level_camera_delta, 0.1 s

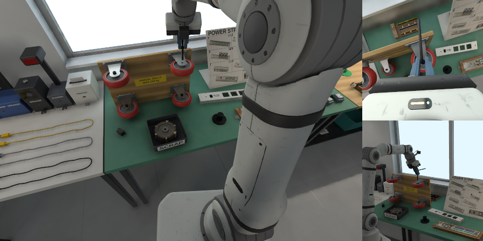R 5 309 613, -2 92 40, 100 0 5, 11. Camera 633, 0 78 62, 100 0 0

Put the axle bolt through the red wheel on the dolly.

R500504499501501501489
